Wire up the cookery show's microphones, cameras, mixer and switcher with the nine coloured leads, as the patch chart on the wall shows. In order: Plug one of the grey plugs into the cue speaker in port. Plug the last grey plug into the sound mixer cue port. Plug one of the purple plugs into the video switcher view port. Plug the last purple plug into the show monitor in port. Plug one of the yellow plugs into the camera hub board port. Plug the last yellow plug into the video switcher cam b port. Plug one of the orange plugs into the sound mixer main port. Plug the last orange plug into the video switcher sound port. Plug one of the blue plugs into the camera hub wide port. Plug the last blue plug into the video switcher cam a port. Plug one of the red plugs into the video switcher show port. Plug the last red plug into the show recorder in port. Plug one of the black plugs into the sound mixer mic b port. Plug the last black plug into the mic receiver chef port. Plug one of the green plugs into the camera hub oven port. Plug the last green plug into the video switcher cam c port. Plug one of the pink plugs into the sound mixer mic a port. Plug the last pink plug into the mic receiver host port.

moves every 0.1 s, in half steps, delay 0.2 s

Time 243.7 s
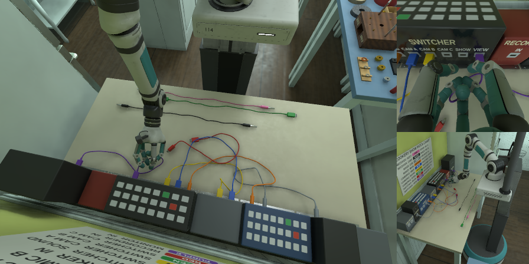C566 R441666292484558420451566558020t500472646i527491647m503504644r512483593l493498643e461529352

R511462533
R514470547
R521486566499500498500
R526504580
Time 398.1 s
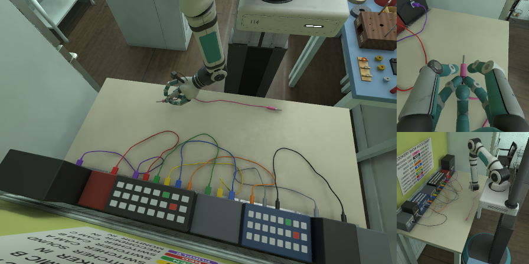C566 R465665359419557484534566567023t500472646i527491647m505508645r512483593l492497646e500529357

R584488438499472498500
R584486438499474498500
R583486436498474501500
R584488438498472501500
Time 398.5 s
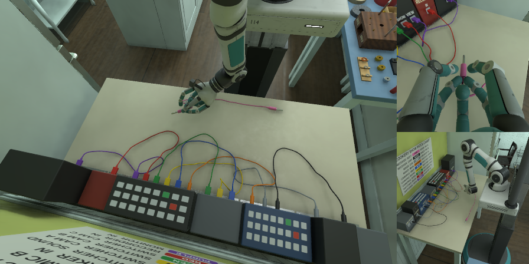C566 R481662346424557470522566572023t500472646i527491647m505508645r512483593l492497646e517528345

R583490436500472500500
R583492436500474500500
R583496436500474500500
R583500436499472498500
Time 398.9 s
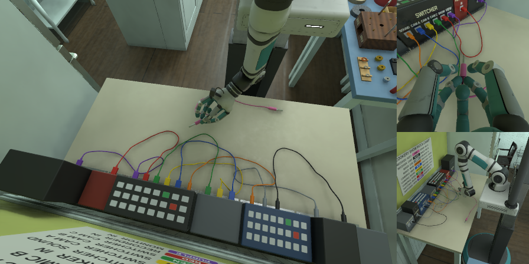C566 R500660332431557456506566575023t500472646i527491647m505508645r512483593l492497646e537526337

R582502437499472498500
R582502437500472500500
R583502436500472500500
R583502436499472498500
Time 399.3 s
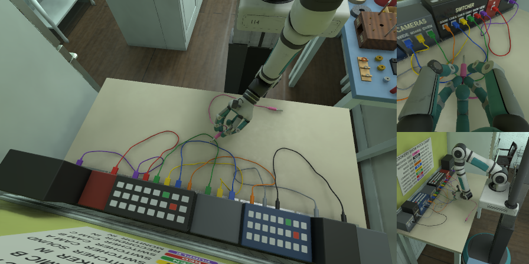C566 R518661317441557443491566575023t500472646i527491647m505508645r512483593l492497646e554525335

R582502437499472498500
R581502435499472498500
R581502435500474500500
R582500437500474500500
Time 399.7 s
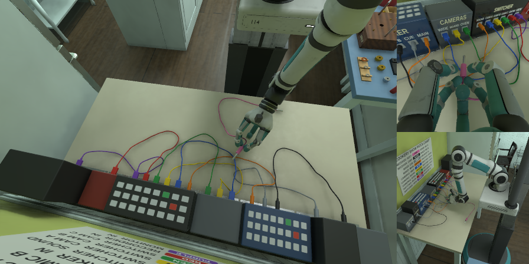C566 R537662302454557432476566571023t500472646i527491647m505508645r512483593l492497646e567525335

R583500436501472497500
R583500434501472497500
R579502436500472500500
R574504439500474500500
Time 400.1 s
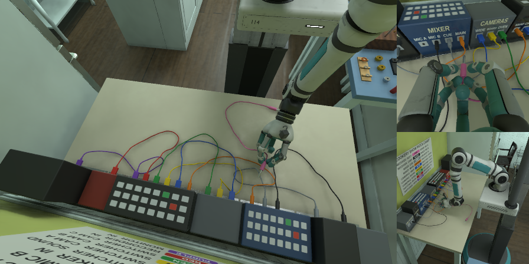C566 R558663286470557424461566565023t500472646i527491647m505508645r512483593l492497646e575525336

R566506441499478498500
R546508450499484498500
R527512458499488498500
R509514467
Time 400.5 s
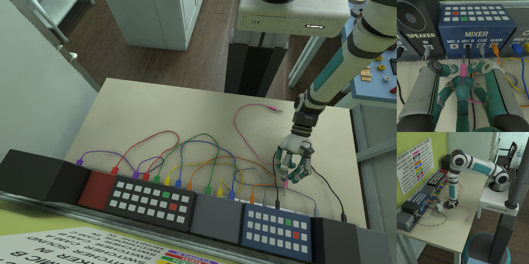C566 R570664275481557420453566559023t500472646i527491647m505508645r512483593l492497646e579527336

R497516474
R493510483
R495506491
hold
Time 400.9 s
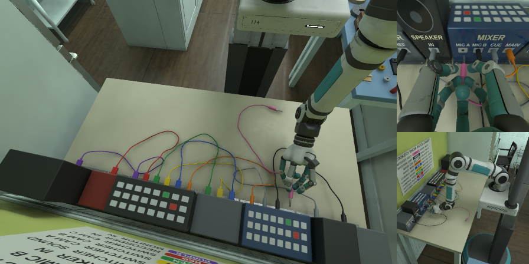C566 R571668268483557420452566557023t500472646i527491647m505508645r512483593l492497646e578531334

R498500501
hold
hold
hold
hold
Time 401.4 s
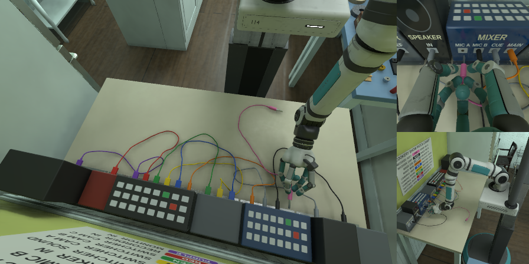C566 R571668268483557420452566557023t500472646i527491647m505508645r512483593l492497646e578532334

R497496504
R496496505
hold
hold
R498498501
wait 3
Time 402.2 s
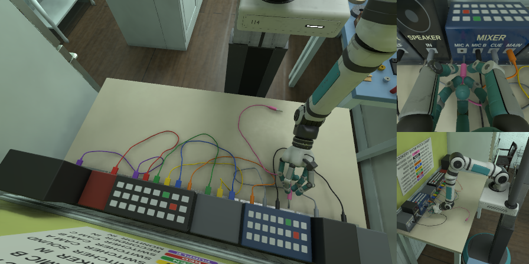C566 R571668268483557420452566557023t500472646i527491647m505508645r512483593l492497646e577532334

R499498503
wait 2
R499500498498498501500
R500500496496496502500
R498500492494494501500
R497500490491494500500
R496502489494494501500
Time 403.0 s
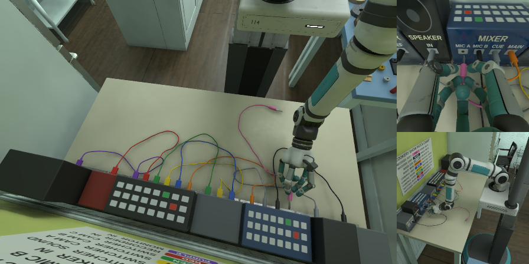C566 R571668266485554417449568554023t500472646i527491647m505508645r512483593l492497646e577533333

R497500486
R496498489
R495496491
R497496495
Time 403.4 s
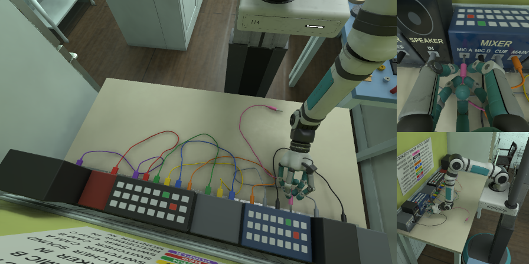C566 R570669263487553416448568551023t500472646i527491647m505508645r512483593l492497646e575535332

R498498496
hold
hold
hold
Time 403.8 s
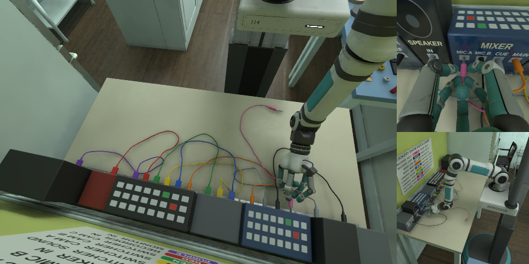C566 R570669262487553416448568551023t500472646i527491647m505508645r512483593l492497646e575535332

R497496499
R497496495
R496496489
R494496481
R494494476
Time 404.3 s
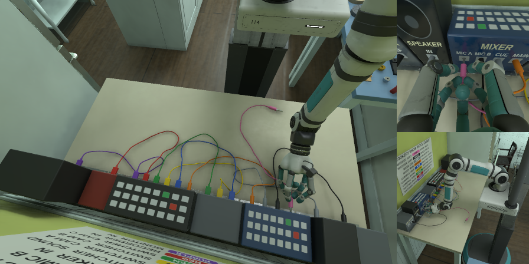C566 R570669261487553416448568552023t500472646i527491647m505509645r512483593l491498646e574535332

R494494472497500499500
R493494474
R493494470
R492496468
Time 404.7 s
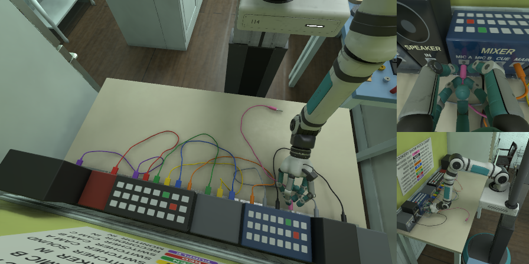C566 R569668259487553416448568552024t500472646i527491647m503510645r512483593l490499646e573535332

R493498470
R494500476
R496500493
R500498500
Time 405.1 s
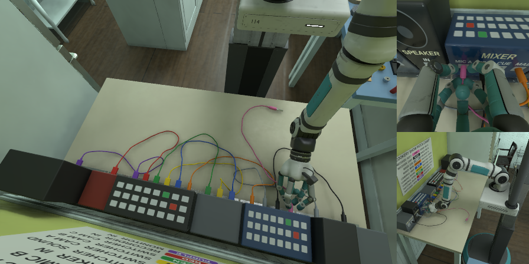C566 R569668256487553416448568552024t500472646i527491647m503510645r512483593l490499646e573536331

R500500504
R499500507
R500498509
R499498507
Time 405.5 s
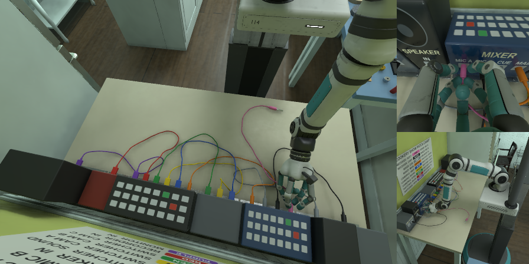C566 R569669257487553416448569551023t500472646i527491647m505508645r512483593l491497646e573536331

hold
hold
Rm504505500l497499500
Rl496499500
Rm504506500l493498500
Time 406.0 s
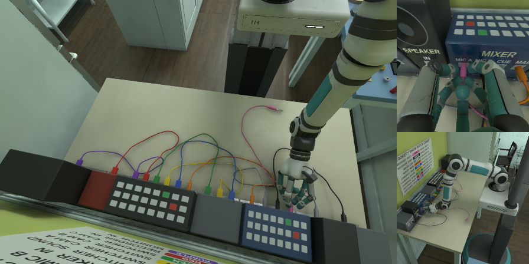C566 R569669257487552416448569551023t500472646i527491647m506508645r512483593l492496646e573536331

Rl495499500
Rm500500501l499500501
Rm498497501l502501501
Rm497496500
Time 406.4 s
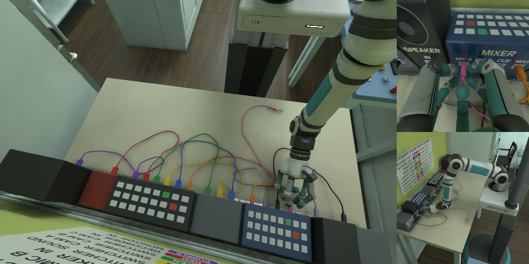C566 R569669257487552416448569551028t500472646i527491647m509513645r512483593l486495646e573536332

Rm498497501
hold
hold
R498490505
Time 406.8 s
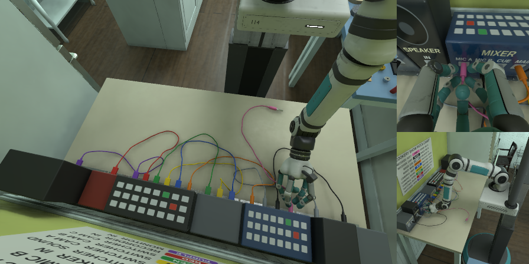C566 R569669257487552416448569551025t500472646i527491647m507510647r512483593l488496647e573536332

R499482510
R498474522500496500500
R497470536500492500500
R490472556503484501500
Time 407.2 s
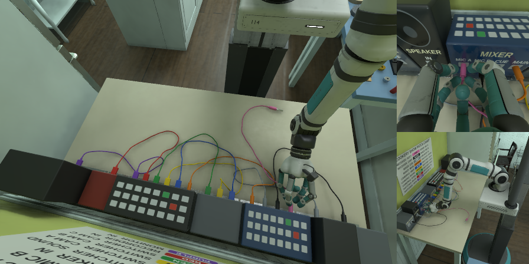C566 R569666259488552416448569550025t500472646i527491647m507510647r512483593l489496647e573533333

R486478574503476501500
R480488588502468499500
R480494597502464499500
R480496600503464501500
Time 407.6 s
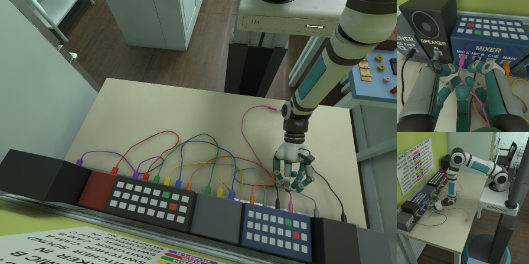C566 R567661274501554416439567542025t500472646i527491647m507510647r512483593l489496647e565526334

R481496602504464500500
R481496602504462498500
R480496600502462499500
R478498601502462499500
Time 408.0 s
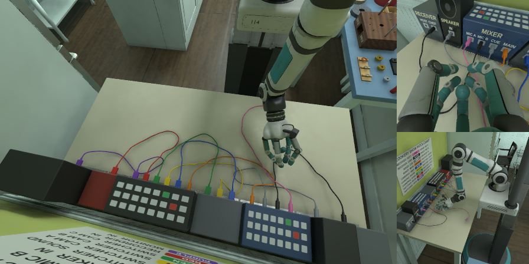C566 R564661296523556421430566527025t500472646i527491647m507510647r512483593l489496647e547524336

R480498600502462499500
R480502600502462499500
R480506600502462499500
R480508600502460499500
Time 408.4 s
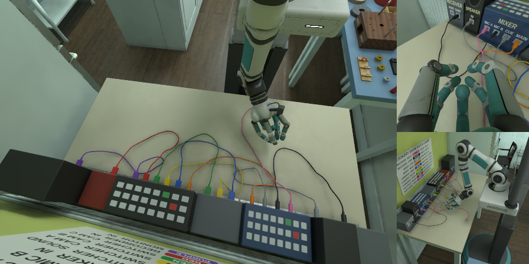C566 R560661317543557430425566508025t500472646i527491647m507510647r512483593l489496647e524525342

R480508600500460500500
R480508600500462500500
R480508600500462500500
R479510598503462501500
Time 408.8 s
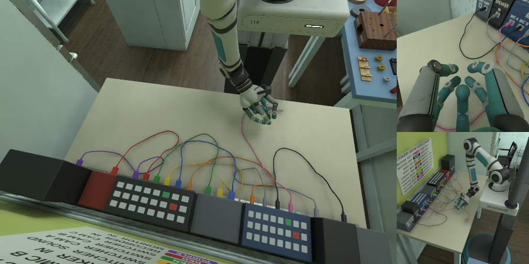C566 R557662339561557445426566487025t500472646i527491647m507510647r512483593l489496647e502527356

R482512596503462501500
R489518584500466500500
R495524566500472500500
R504532541503482501500
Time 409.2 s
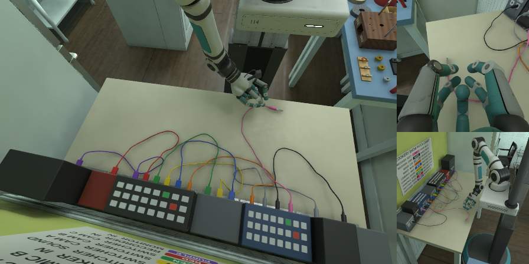C566 R554665361574557464433566466025t500472646i527491647m507510647r512483593l489496647e489530371

R511536519503490501500
R514532504501494502500
R511524499
R506514499
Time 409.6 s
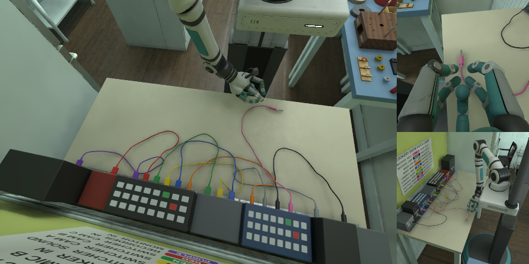C566 R555671365576557469435566463025t500472646i527491647m507510647r512483593l489496647e486537371

hold
hold
hold
hold
hold
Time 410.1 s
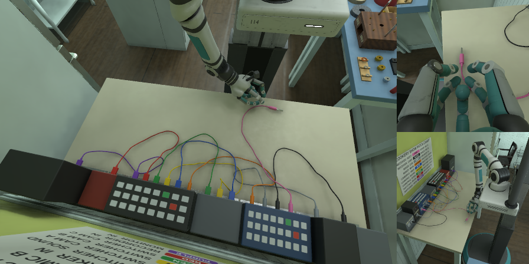C566 R556673364576558470435566462025t500472646i527491647m507510647r512483593l489496647e486539369

R503500501
hold
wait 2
R511500499
R522502495
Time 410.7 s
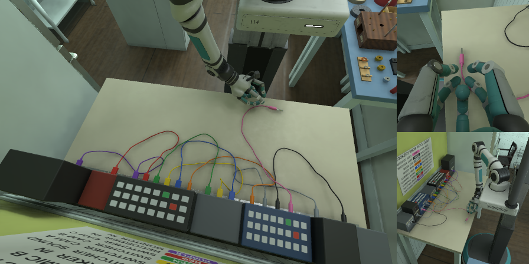C566 R556673364576558470435566462025t500472646i527491647m507510647r512483593l489496647e486539369

R537504489
R545508487
R544516489
R536524491
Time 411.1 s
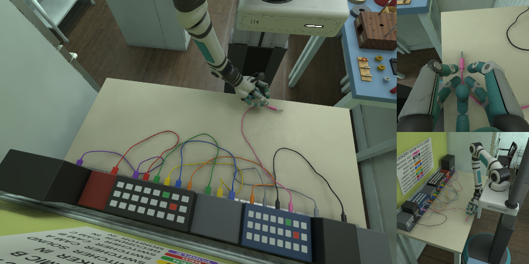C566 R563674362576558470435566463025t500472646i527491647m507510647r512483593l489496647e491542361

R521526493
R511522499
R503514501
R501508502
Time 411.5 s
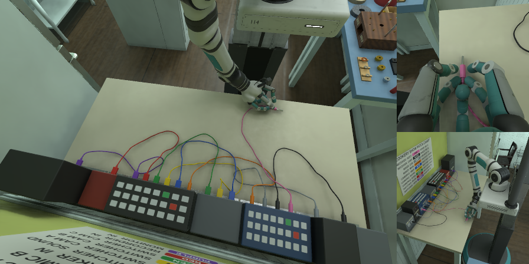C566 R569680360576558470435566462025t500472646i527491647m507510647r512483593l489496647e495549355

R501504502
Rm499503500l498503500
Rm498505500l496505500
Rm497507501l495506501
Rm491496496l507508496
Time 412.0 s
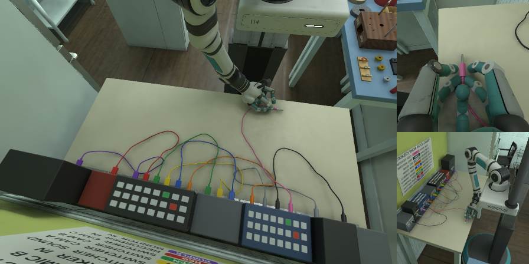C566 R569681360576558470435566462024t500472646i527491647m508508646r512483593l490495646e495550354

Rm490490491l513507491
Rm491490492l512505492
Rm492493493l509505493
Rl507506494
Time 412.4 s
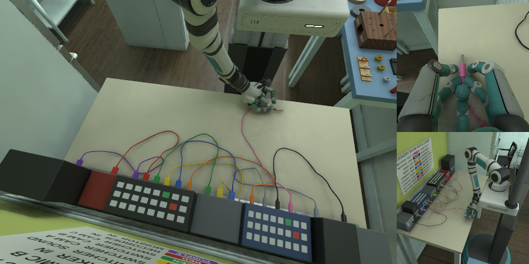C566 R569681360576558470435566462023t500472646i527491647m507507644r512483593l493496644e495550354

hold
hold
hold
hold
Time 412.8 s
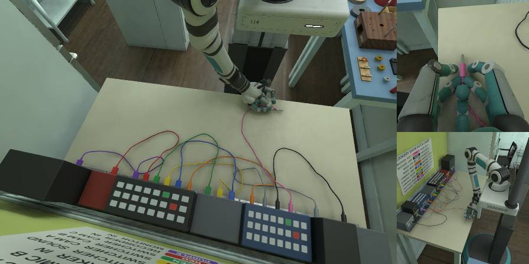C566 R569681360576558470435566463023t500472646i527491647m506507644r512483593l492496644e495550354

hold
R501492502
R500484500
R504470498502502499500
R507458492501506497500
R518452474499512498500
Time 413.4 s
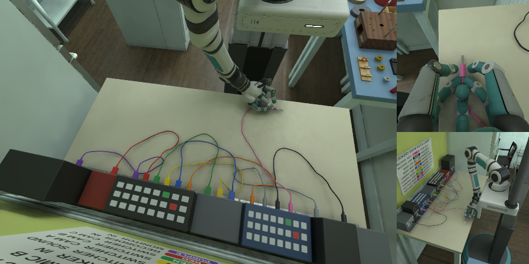C566 R569676359576558469435566464023t500472646i527491647m506507644r512483593l492496644e496546354

R528454455498520501500
R539464438498528501500
R546476427500532500500
R549480423500534500500
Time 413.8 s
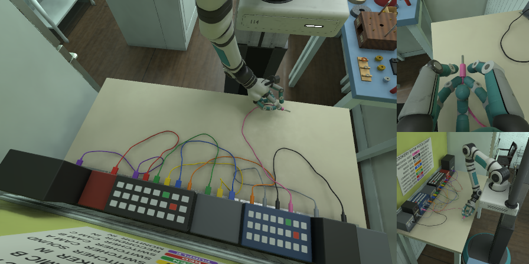C566 R574669350571558459430566473023t500472646i527491647m506507644r512483593l492497644e508538346

R547482424497536499500
R545482425497536499500
R545482425498534501500
R547482424498534501500
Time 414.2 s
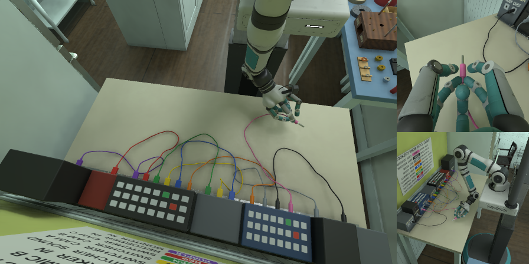C566 R584665333559558443426566491023t500472646i527491647m506507644r512483593l492497644e539534333

R548484421498536501500
R550484416497538499500
R550488413497538499500
R553494414500540500500
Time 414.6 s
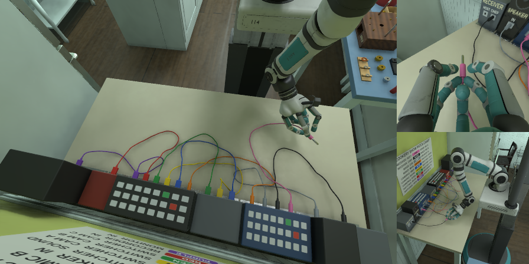C566 R594662315542558430426566509023t500472646i527491647m506507644r512483593l492497644e571527335

R554500411500540500500
R554502411498540501500
R554502411498540501500
R554502411500540500500
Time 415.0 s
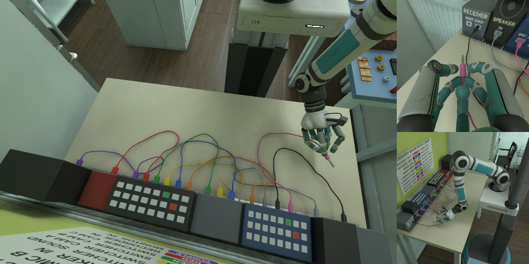C566 R605662295521557421431566529023t500472646i527491647m506507644r512483593l492497644e593524343

R554504411500540500500
R553504414500538500500
R551506418502534499500
R543508424502530499500
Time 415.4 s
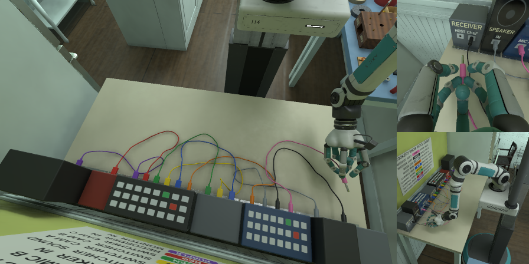C566 R616663276498557418442567547023t500472646i527491647m506507644r512483593l492497644e604528347

R527512437500522500500
R512514452500514500500
R500514463
R495514475
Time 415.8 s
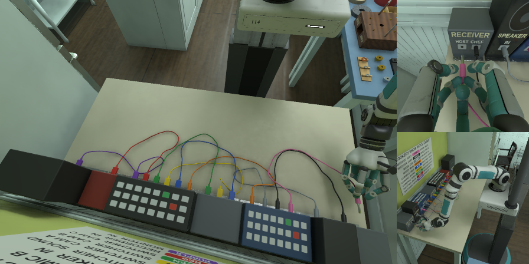C566 R623666262484558420451566557023t500472646i527491647m506507644r512483593l492497644e608536346

R494510485
R495504491
R498500496
hold
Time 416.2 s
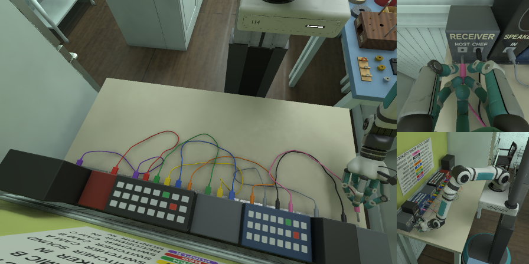C566 R622668257484558420452566557023t500472646i527491647m506507644r512483593l492497644e607540344

hold
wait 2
R497496504
hold
R496496502
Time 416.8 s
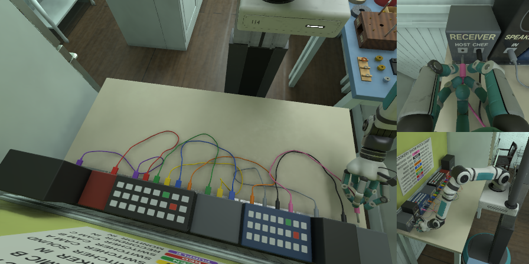C566 R622668257484558420452566557023t500472646i527491647m506507644r512483593l492497644e607540344

R496496502
hold
hold
hold
hold
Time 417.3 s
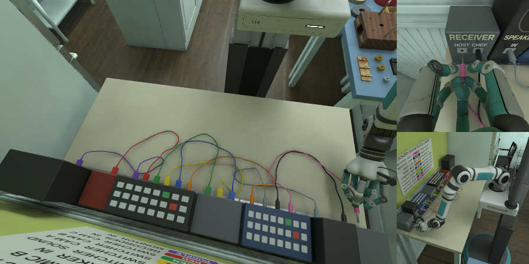C566 R622668257484558420452566557023t500472646i527491647m506507644r512483593l492497644e606540344

hold
R500498500498502501500
R500500496
R500502491496502500500
R498502488496502500500
R497502486496502502500
R497498486
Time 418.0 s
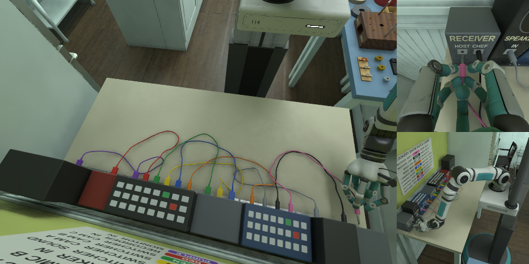C566 R622669255482556419452567557023t500472646i527491647m506507644r512483593l492497644e607543343

R496498489
R495496491
R495498496
R496498497
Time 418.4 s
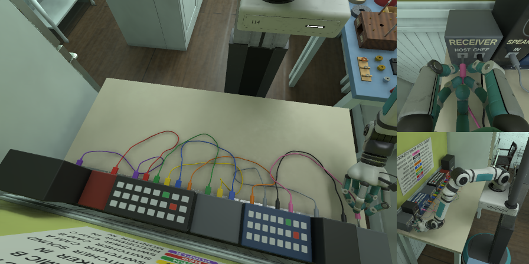C566 R621669252481555418452567556023t500472646i527491647m506507644r512483593l492497644e606544342

hold
hold
hold
R499496498
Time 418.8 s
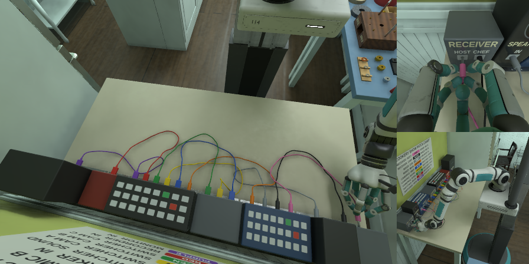C566 R621669251481555418452567556023t500472646i527491647m506507644r512483593l492497644e606544342

R497496495
R496496489
R495494482
R492492477
R491494475
